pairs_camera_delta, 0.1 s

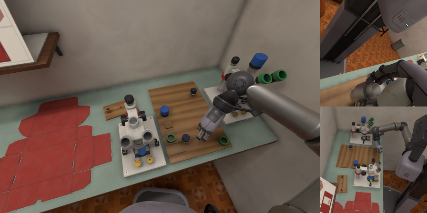R 163 99 480, 0 58 81, -73 55 -39, 28, tips 13 19 104, 20 59 105, 6 59 105, -9 35 47. Base. Camera 588, 0 -59 -81

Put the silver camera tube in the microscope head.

position x=-45 y=-30 z=-40 rotation rx=+0.3 ry=-0.1 rz=+0.1 grip=-15 thumb thumb_x=+1 thumb_y=+16 thumb_z=-4 index index_x=-1 index_y=-9 index_z=-2 middle middle_x=-1 middle_y=-7 middle_z=-3 ring ring_x=+0 ring_y=+0 ring_z=+0 | base forward=+0 left=+0 turn_left=+0.0
